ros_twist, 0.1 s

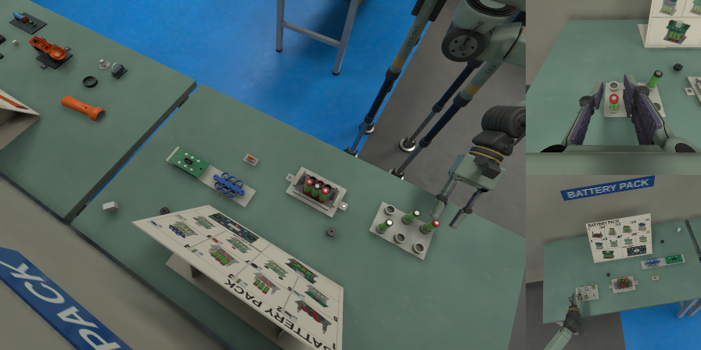R 749 135 108, 84 0 -55, -1 -100 -1, 33. Base. Camera 1145 -117 757, -37 -25 -90, -52 85 -3

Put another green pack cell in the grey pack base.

twist: {linear: {x: -0.001, y: 0.003, z: -0.088}, angular: {x: 0.02, y: 0.00, z: 0.08}}
gripper: {position: 0.033}
cmd_vel: {linear: {x: 0.000, y: 0.000}, angular: {z: 0.00}}
